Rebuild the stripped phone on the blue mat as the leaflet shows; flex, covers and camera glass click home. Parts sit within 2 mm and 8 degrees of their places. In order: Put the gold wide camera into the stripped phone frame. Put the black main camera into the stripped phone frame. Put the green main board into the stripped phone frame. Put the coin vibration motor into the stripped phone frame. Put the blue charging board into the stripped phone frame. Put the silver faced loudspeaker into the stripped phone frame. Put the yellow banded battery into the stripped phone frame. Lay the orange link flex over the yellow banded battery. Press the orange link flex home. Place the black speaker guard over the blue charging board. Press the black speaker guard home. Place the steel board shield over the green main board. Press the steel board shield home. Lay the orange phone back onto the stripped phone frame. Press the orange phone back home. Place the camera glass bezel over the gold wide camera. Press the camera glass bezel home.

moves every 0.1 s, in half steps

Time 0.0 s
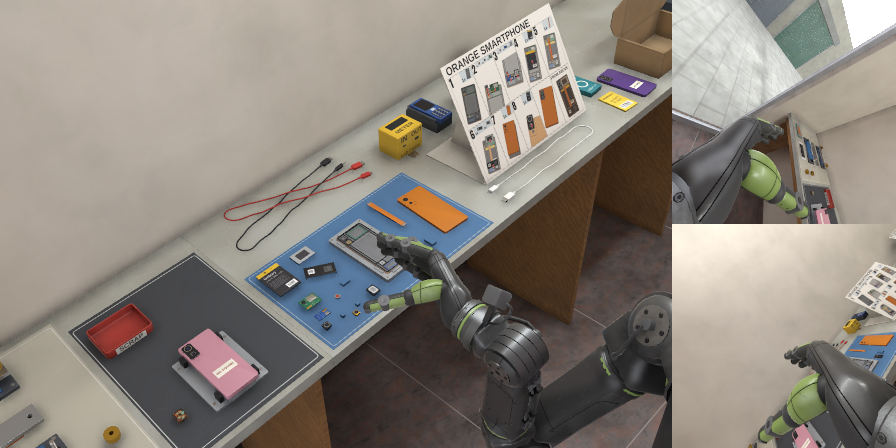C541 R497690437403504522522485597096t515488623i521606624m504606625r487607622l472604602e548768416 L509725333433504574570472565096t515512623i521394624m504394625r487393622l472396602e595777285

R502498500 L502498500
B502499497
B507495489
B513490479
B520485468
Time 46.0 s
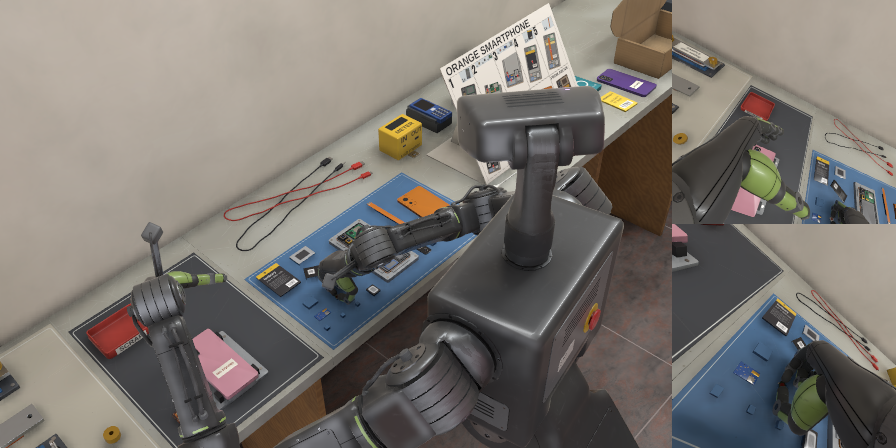C541 R477789520501600500434501575001t518534606i519556608m506544571r490540563l479539557e557756541 L418732479548556567587461470096t515512623i521394624m504394625r487393622l472396602e444743385

R502482500m500500497r500500497
R502480500m500500497e493488507
R502482500m500500497r500501498l500501498
hold
R502494500m500500497r500501498
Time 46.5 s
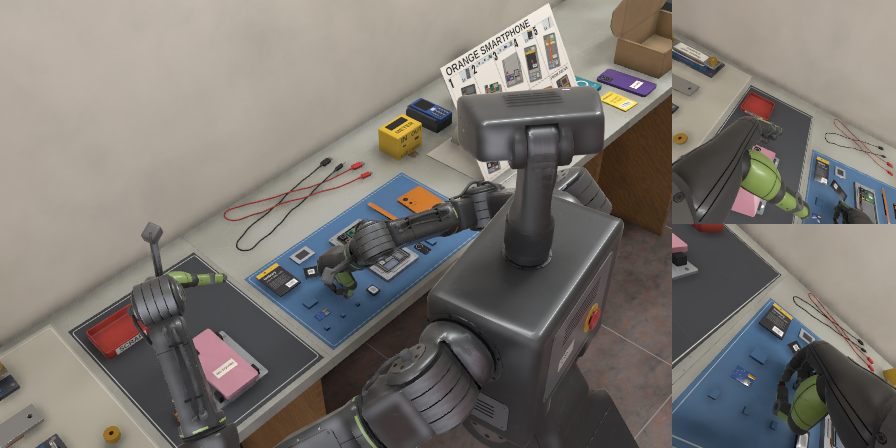C541 R477785520501600500434501575001t518534606i519556608m507544566r491541559l479540553e556754542 L418732479548556567587461470096t515512623i521394624m504394625r487393622l472396602e445743385

hold
Rm500501498r499501499l500501499
R504496502
R509486505
R515476511r500501499
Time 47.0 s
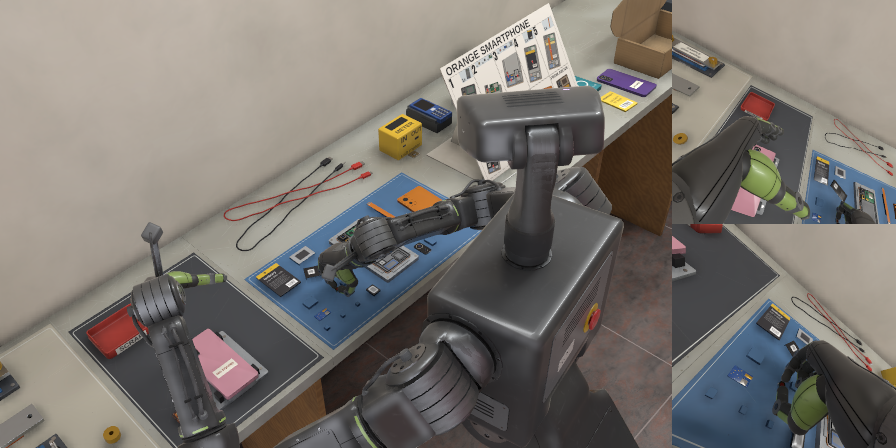C541 R478783521501600500434501575001t518534606i519556608m507545564r490541558l478541552e556753543 L418732479548556567587461470096t515512623i521394624m504394625r487393622l472396602e445743385

R528472522
R543474536502500500500
R561482551
R570490560
R570500558500500498500e587472532
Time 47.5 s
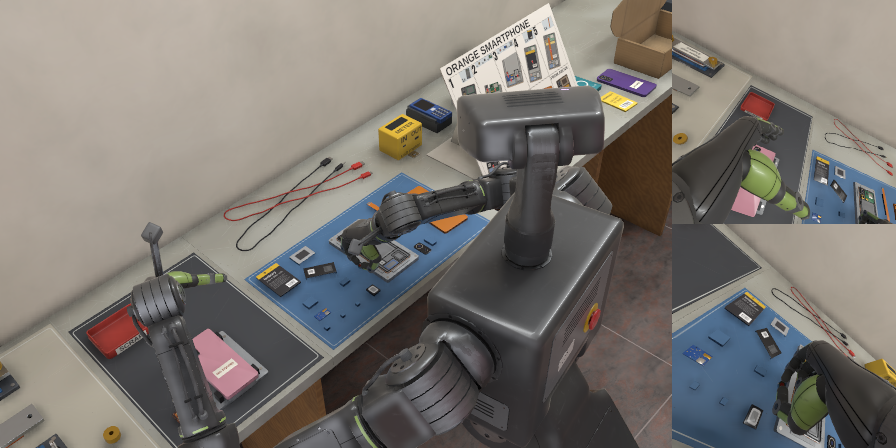C541 R490778531501600501434500575001t518534606i519556608m507545564r490542557l479541552e571749550 L418732479548556567587461470096t515512623i521394624m504394625r487393622l472396602e445743385

R563510550e581470525
R548516538
R532520525
R517520514
R509514507502500500500
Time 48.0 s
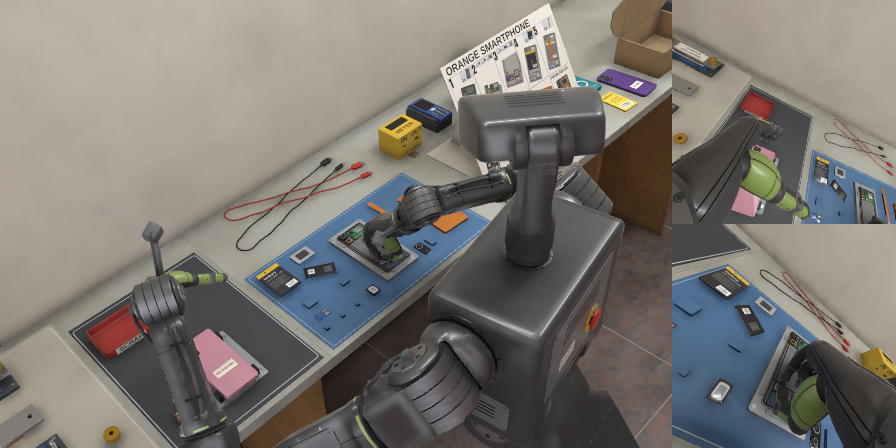C541 R502783541502600501434501575001t518534606i519556608m507545564r490542557l479541552e587744553 L418732479548556567587461470096t515512623i521394624m504394625r487393622l472396602e444743386

R504506502
hold
hold
R500502498498500500500
R500506498
R502506500498500500500
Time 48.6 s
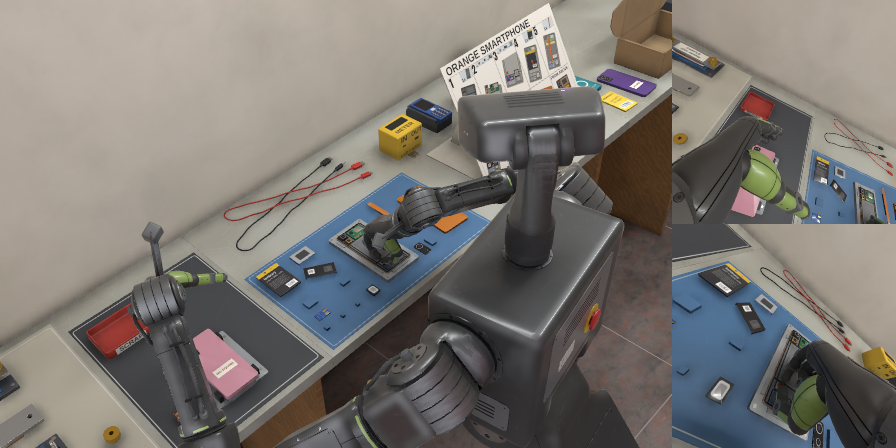C541 R502785541502600500434501575001t518534606i519556608m507545564r490542557l479541552e588745553 L418732479548556567587461470096t515512623i521394624m504394625r487393622l472396602e444743386

R502506500
hold
hold
hold
Rt500502499i500498499
